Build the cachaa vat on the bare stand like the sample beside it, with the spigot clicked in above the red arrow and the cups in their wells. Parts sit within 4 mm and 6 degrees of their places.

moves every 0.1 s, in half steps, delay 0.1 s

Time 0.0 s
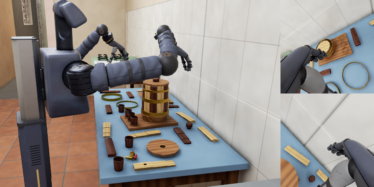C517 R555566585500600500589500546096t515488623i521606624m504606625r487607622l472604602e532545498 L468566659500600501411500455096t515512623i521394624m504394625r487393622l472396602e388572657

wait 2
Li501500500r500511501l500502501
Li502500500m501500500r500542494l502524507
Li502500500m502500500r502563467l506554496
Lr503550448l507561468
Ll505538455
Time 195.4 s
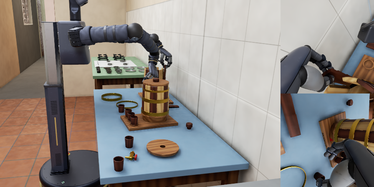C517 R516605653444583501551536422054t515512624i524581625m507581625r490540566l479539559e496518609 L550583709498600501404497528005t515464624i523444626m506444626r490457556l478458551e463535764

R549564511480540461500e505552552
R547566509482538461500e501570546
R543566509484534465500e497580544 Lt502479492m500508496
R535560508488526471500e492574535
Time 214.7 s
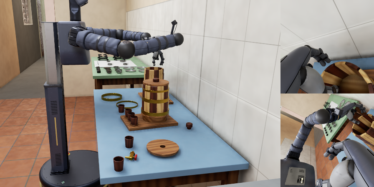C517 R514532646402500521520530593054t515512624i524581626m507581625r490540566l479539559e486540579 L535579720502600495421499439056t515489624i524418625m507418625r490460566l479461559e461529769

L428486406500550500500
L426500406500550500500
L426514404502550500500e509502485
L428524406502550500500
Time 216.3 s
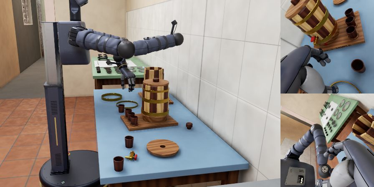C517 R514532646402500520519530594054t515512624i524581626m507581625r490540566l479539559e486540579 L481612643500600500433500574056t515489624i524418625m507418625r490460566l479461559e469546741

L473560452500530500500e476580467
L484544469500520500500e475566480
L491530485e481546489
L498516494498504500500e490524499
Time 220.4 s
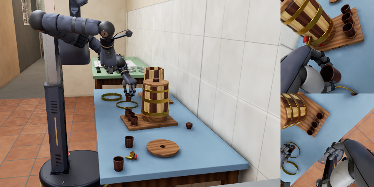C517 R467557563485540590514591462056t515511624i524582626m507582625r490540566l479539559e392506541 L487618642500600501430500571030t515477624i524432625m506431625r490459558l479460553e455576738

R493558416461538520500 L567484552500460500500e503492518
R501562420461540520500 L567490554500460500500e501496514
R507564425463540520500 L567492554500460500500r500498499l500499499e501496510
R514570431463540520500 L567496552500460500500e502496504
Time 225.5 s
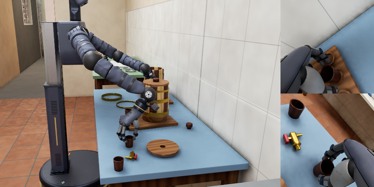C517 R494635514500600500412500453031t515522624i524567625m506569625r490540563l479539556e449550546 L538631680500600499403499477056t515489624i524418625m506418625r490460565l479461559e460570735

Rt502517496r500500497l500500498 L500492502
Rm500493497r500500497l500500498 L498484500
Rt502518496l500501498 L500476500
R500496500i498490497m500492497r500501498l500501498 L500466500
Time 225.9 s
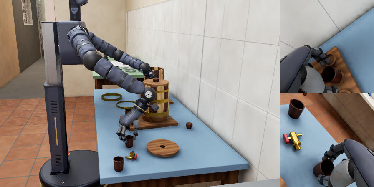C517 R494635514500600500412500453031t515522624i524567626m506568625r490540559l479540554e449550546 L538629680500600499403500477056t515489624i524418625m506418625r490460566l479461560e461568736

R500490500t502518496r500501498l500501498 L500458500e513474513
R500476500t502519496 L500448500e517466515
R496464504r499501499l500501499 L498440502
R489454513506494500500t502520495i499489497 L498432500
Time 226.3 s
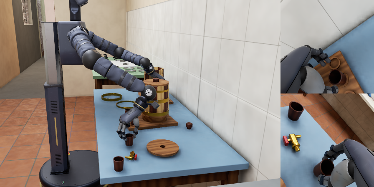C517 R494631515500600500412500453031t515522624i523567625m506568625r490541557l478541551e447547544 L538617680500600499403500477056t515489624i524418625m506418625r490460566l479461560e464562739

R478446525512484499500 L498424498
R462442540520474499500m500491497r500502499 L498420498
R451442555526464500500t503521495i498488497 L498420498e514460505
R446444569530458500500 L498420500
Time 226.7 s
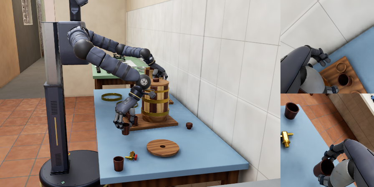C517 R488621521500599510419506441030t515522624i524566625m506568625r490542556l478542551e440536539 L537603679500600499403500477056t515489624i524418625m506418625r490460566l479461560e466557741

R447448579532454500500e445410489 L500420500
R449452583534452500500 L500420498
R457456583534450500500 L498420496
R463460584532450500500 L498420496
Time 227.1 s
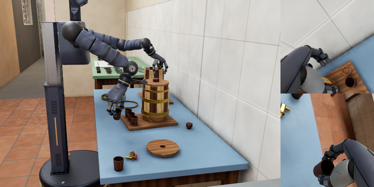C517 R477610539492595531443522421030t515522624i524566626m506568625r490543556l478542551e429517537 L537586679500600499403500477056t515489624i524418625m506418625r490460566l479461560e468549741

R469464586532448498500 L500420498
R477468588530448496500 L500420498e510450495
R483470589530450496500 L498422498
R489474589528450494500 L498420498
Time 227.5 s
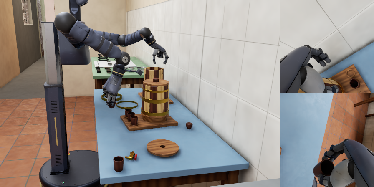C517 R470602558479586546476541412030t515522624i524566626m506568625r490543556l478542551e421507537 L537568679500600499403500477056t515489624i524418625m506418625r490460566l479461560e470540741

R493478589528448494500 L498420496
R500480590526448494500 L500420498e505448488
R508482592526448492500 L500424498e502432494
R514486593523448491500e522536493 L498432498e498428498
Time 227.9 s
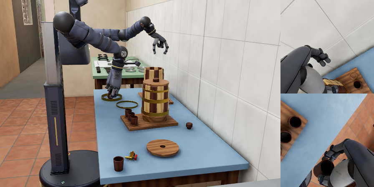C517 R468597577463578551511558419030t515522624i524566626m506568625r490543556l478542551e420507537 L537551678500600499403500476056t515489624i524418625m506418625r490460566l479461560e471530738

R518490593523448489500 L498442498e496440498
R522494593521448489500 L500460500e494456500
R528494592521448489500 L500472500e498468496
R532498592519448489500 Le498484500
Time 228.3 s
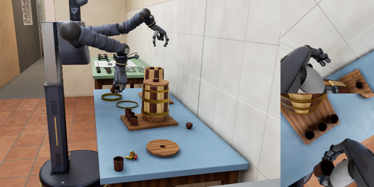C517 R472595597450573546545567441030t515522624i524566626m506568625r490543556l478542551e427516536 L536541678500600499403500477056t515489624i524418625m506418625r490460566l479461560e471517738

R538500592519448487500 L500496500
R542502594519448485500
R546504591517448483500t502521495i498487496 L500500500
R550508591517448481500
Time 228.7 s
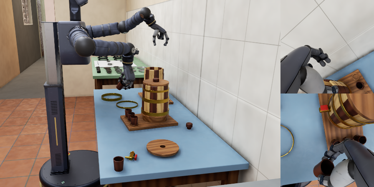C517 R479595617441573534569568473030t515522624i524566626m506568625r490543556l478542551e441533539 L536539678500600499403500476056t515489624i524418625m506418625r490460566l479461560e470514738

R554510589517448481500
R560512589515448479500
R563514586515448477500
R565518586515448477500
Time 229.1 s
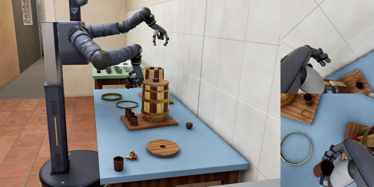C517 R493598637442580518581556516030t515522624i524566626m506568625r490543556l478542551e461553554 L536540678500600499403500476056t515489624i524418625m506418625r490460566l479461560e471514738

R569520582513450475500e558538569
R573520580512450473500e554530569
R577522577512450473500e548526569
R581526577512452471500
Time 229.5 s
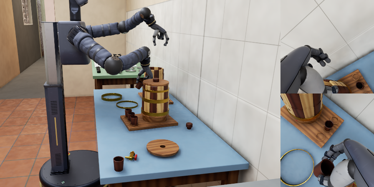C517 R507602653451587506578541547030t515522624i524566626m506568625r490543556l478542551e471559566 L536540678500600499403500476056t515489624i524418625m506418625r490460566l479461560e471514738

R585528573510452469500
R586530569510452469500
R592532566510452467500
R596534564510454465500
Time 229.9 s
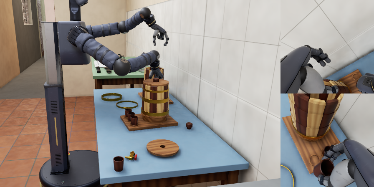C517 R526608668469595499562521576030t515522624i524566626m506568625r490543556l478542551e480564583 L536540678500600499403500476056t515489624i524418625m506418625r490460566l479461560e471514738

R596536558508456465500
R585540549508462469500
R573542540506468474500
R552544525505478480500
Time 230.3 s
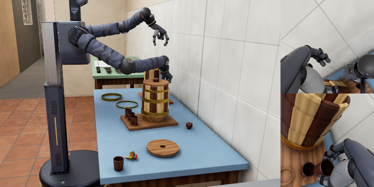C517 R545616681492600499538504593030t515522624i524566626m506568625r490543556l478542551e486566601 L536540678500600499403500476056t515489624i524418625m506418625r490460566l479461560e471514738

R531542514503488486500
R514532503502494494500
R506522500
hold
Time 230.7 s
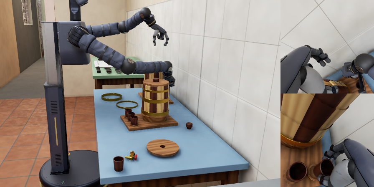C517 R552623684500600500529500596030t515522624i524566626m506568625r490543556l478542551e486567611 L536540678500600499403500477056t515489624i524418625m506418625r490460566l479461560e471514738

hold
hold
R500506500502502502500
R500512500502502504500
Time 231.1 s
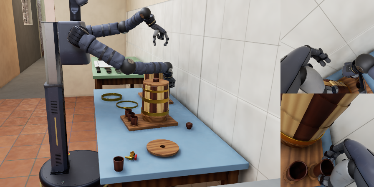C517 R552624684500600500529500596030t515522624i524566626m506568625r490543556l478542551e486568611 L536540678500600499403500477056t515489624i524418625m506418625r490460566l479461560e471514738

R500518502502500504500i498486495m501492498
R500520502502500504500
R500520500
R500518500
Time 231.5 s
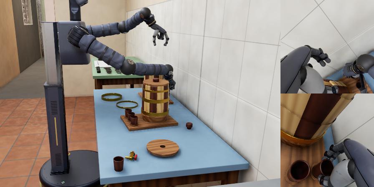C517 R552629684497600502530499595030t514521624i524565625m507568625r490543556l478542551e486569614 L536540678500600499403500477056t515489624i524418625m506418625r490460566l479461560e471514738

R500514500
R500510500
hold
Rt505522495i497489497
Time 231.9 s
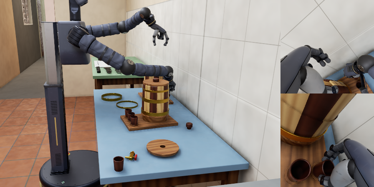C517 R552630685497600502530499595029t514522624i524564624m507568625r490543556l478542551e485569615 L536540678500600499403500477056t515489624i524418625m506418625r490460566l479461560e471514738

R498506498
hold
hold
R498500498
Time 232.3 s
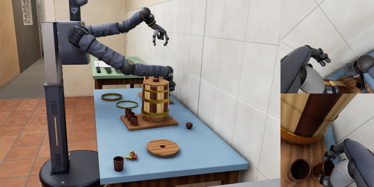C517 R552631685497600502530499595029t515522624i523564625m507568625r490543556l478542551e485570615 L536540678500600499403500477056t515489624i524418625m506418625r490460566l479461560e471514738

R498496498
R500488498
R500478500
R500478500
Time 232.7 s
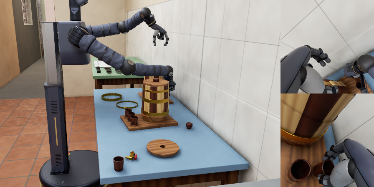C517 R552629684497600502530499595029t516522624i523565625m507568625r490543556l478542551e486569614 L536540678500600499403500476056t515489624i524418625m506418625r490460566l479461560e471515738

R500484500t501520495i499488496m499491497
hold
hold
hold
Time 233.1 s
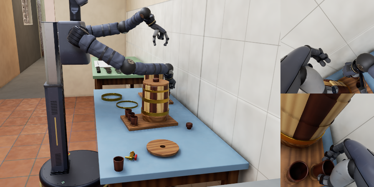C517 R552626684497600502530499595029t516522624i523564625m506568625r490543556l478542551e486568613 L536540678500600499403500476056t515489624i524418625m506418625r490460566l479461560e470514738

R498500500500498498500
R496500500500498496500e501498490
R496504500498500492500
R498504502497502488500
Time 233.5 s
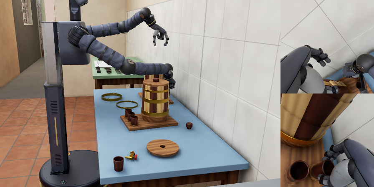C517 R552626684499600501529499596029t516522624i523564625m506568625r490543556l478542551e486568612 L536540678500600499403500477056t515489624i524418625m506418625r490460566l479461560e471515738

R494506502497500486500
R494504502499500486500
R496508500
R498512500500500496500
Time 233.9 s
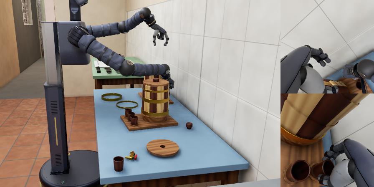C517 R551628685508600500529497596029t516522624i523564625m506568625r490543556l478542551e485570608 L536540678500600499403500477056t515489624i524418625m506418625r490460566l479461560e470515738

R500514500
R500514502
R500512502
R500508500
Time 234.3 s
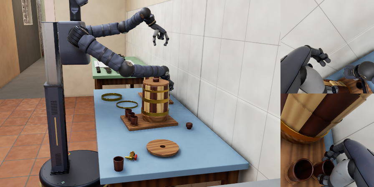C517 R551631685509600500529497596029t516522624i523564625m506568625r490543556l478542551e484571609 L536540678500600499403500477056t515489624i524418625m506418625r490460566l479461560e470515738

hold
hold
R500502500
hold
Rt500515496i499492497m500493497
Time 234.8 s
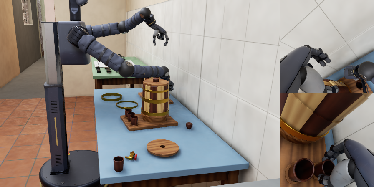C517 R551631685509600500529497596029t516522624i523564625m506568625r490543556l478542551e484572609 L536540678500600499403500477056t515489624i524418625m506418625r490460566l479461560e470515738

Rt500505499i500497499m500498499 L492506502498498502500
Rt500499500i500501500m500501500 L484516503494494504500
Rt501498500i500503500m500502500 L470530508488490507500
R500500500t500497500i500504500m500503500 L457544511485486509500
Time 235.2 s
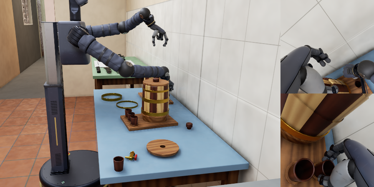C517 R551631685509600500529497596031t515521624i524565625m507569625r490543556l478542551e484572609 L535541678498600497403498475056t515489624i524418625m506418625r490460566l479461560e471516739

R500492500t500496500i500504500m500504500 L445554515481482511500e493536551
R500482500t500490500i500514501m500512500r500500503l500498504 L439560518477478515500e488530559
R502468498500502500500t500493500i500513501r500499504l500499503 L433564518477474515500e485524557
R502454498500506502500r500498507l501498506 L431566518477472515500e482530559
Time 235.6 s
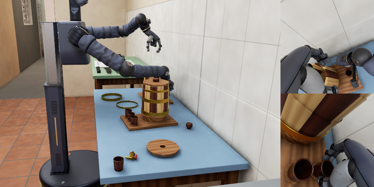C517 R551630685509600500529497596043t515515624i524572625m507575625r490543557l478541552e484571608 L523552680492598482408486464056t515489624i524418625m506418625r490460566l479461560e469523749

R507434492500516506500r500499504 L431564520477472515500e479540557
R513418485501526510500r500501503l500500503 L433564522477470517500
R515406477501538514500i500501500r500500502l500500502 L433564526479468517500
R512398471501546516500r500500502 L433560526481466515500
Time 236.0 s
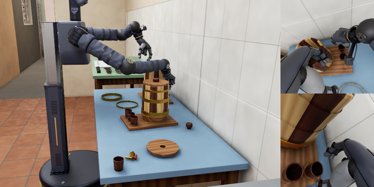C517 R553617683505600499540499592056t515511624i524581626m507582625r490541563l479539558e486566605 L508566683487592464420469449056t515489624i524418625m506418625r490460566l479461560e465532761

R494404470501552518500 L432560528483464515500
R470412472501554520500r500499501l501500501e506464462 L434560528485464515500
R444432475501556520500r500499501 L434560532487462515500
R423454483501556520500 L434558532487462515500
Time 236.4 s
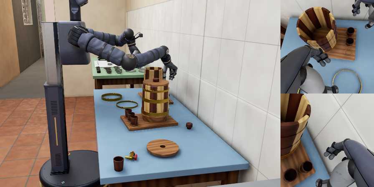C517 R551596677492600500570505571056t515511624i524582626m507583625r490541565l479539559e488559597 L494579689490585448440453436056t515489624i524418625m506418625r490460566l479461560e457544771

R405484492501556522500 L434558534489462515500
R396504498501556522500 L434558536491462515500e450538541
R390522507499556522500 L434558538493460512500
R390532511499554522500 L434556538495460512500
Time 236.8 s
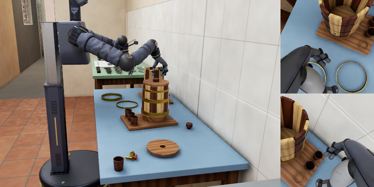C517 R532591674480598508592516537056t515511624i524582626m507583625r490540566l479539560e485560590 L480591696497579439465442426056t515489624i524418625m506418625r490460566l479461560e447554780

R391540515501554522500 L434558540497460512500
R393544517501554520500 L434556542499462512500
R401544518499552520500e484544527 L438552540501464512500
R407544518499548520500 L442548536501468510500e433546518
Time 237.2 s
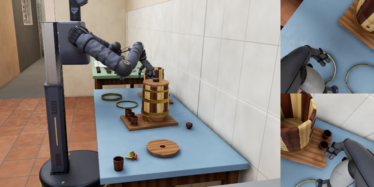C517 R509598677472594519596529498056t515511624i524582626m507583625r490540566l479539560e482569592 L466603704509577437493438422056t515489624i524418625m506418625r490460566l479461560e434562788

R411544519501546520500e484538529 L444546535501470510500e408582500
R409546522501548518500e491522525 L442548538503468510500e385598487
R405548524501550518500e500510526 L440550540505468510500e379582481
R401550524501552520500e502510530 L438552540506468508500e381560483
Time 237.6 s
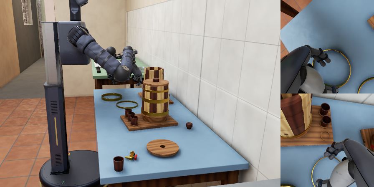C517 R489607681468590530584542466056t515511624i524582626m507583625r490540566l479539560e479576598 L454614712518579441517439423056t515489624i524418625m506418625r490460566l479461560e415576789

R403552524501554520500e492522535 L444550537506472508500e395540486
R405554526501554520500e470546540 L458544529504478506500e417522489
R415554525501548518500e456558537 L471534520504486504500e445510493
R431548520501540516500 L485524509502492502500e472504498
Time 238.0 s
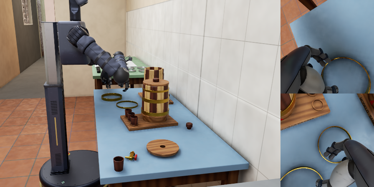C517 R468618687470585543559552438056t515511624i524582626m507583625r490540566l479539560e476581605 L443624720525582448535443426056t515489624i524418625m506418625r490460566l479461560e393585786

R453538515501528510500 L496514502e488502499
R474526508500516506500 Le498500498
R488516505
hold
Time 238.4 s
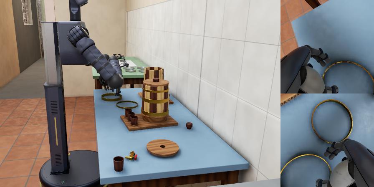C517 R457627691474583550539556427056t515511624i524582626m507583625r490540566l479539560e468590609 L441627721526582450538443427056t515489624i524418625m506418625r490460566l479461560e389586786

R500502500500500500500
hold
hold
R500506500 L498506500
R502512500 L498512500
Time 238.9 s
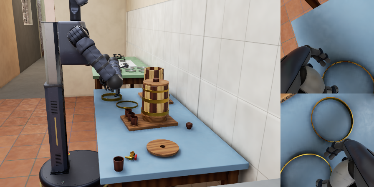C517 R457628691474583550539556427056t515511624i524582626m507583625r490540566l479539560e468590609 L442627721526582450538443427056t515489624i524418625m506418625r490460566l479461560e389586786

R502522500 L498522500
R502528500 L500528500
R500528500500502500500 L500530500
R498526502 L500526498
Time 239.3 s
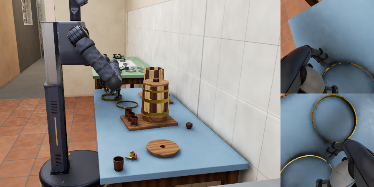C517 R457633691474583550539556427056t515511624i524582626m507583625r490540566l479539560e466591608 L441633721526583450538444427056t515489624i524418625m506418625r490460566l479461560e387586785

R496518506500500500500 L502518494
R495510510 L505510490
R493504512 L507504486
R493502514 L507502486
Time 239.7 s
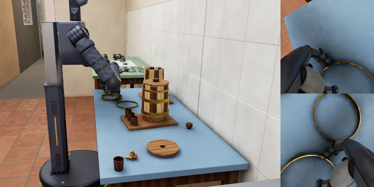C517 R456636692474583550538556427056t515511624i524582626m507583625r490540566l479539560e465592609 L442636720526582450538443427056t515489624i524418625m506418625r490460566l479461560e387588784

R495500512 L507500488
R495500510 L506500492
Rm500497500 L504500492i499502500
R496500506i499497500 Li499503500m501503500
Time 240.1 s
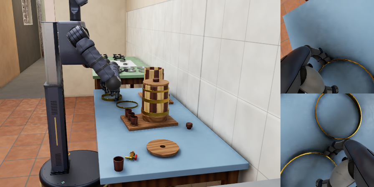C517 R456636694474583549538556426059t515511624i524585625m507585625r490540566l479539560e465593611 L443636718526583451539444426059t515489624i524415625m506415625r490460566l479461560e389590782

Ri499496500 Li499504500
Rm499495500 Lm501504500
Ri500495500m499494500 Li499505500m500505500
R496494506i500494500 L502494494i499506500
R496488506m500493500 L502488494m500506500
R499474510i500494500 L506476498i500507500
